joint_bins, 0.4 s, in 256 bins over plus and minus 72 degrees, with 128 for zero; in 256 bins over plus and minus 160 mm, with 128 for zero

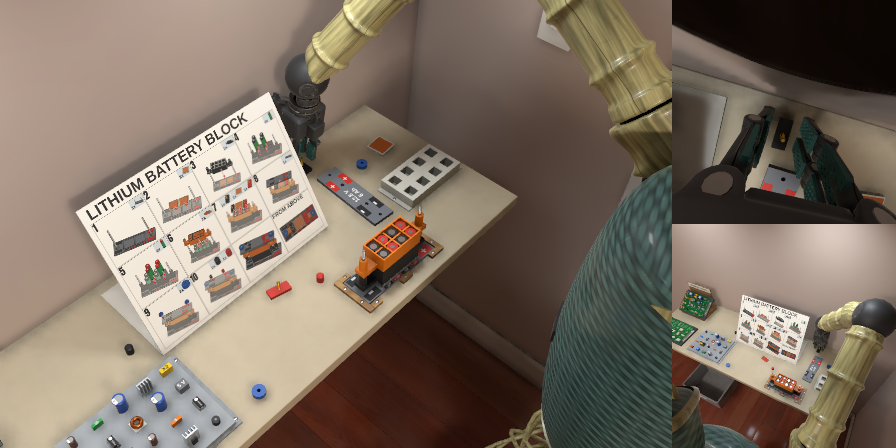R joints 131 21 9 98 -48 -31 48, 807 -338 889, 16 -6 -99, -33 -94 1, 36. Torso joints 643. Camera 238 683 1964, 28 -60 -75, -91 -42 0

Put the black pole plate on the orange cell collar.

126 127 128 128 127 130 129 82 128
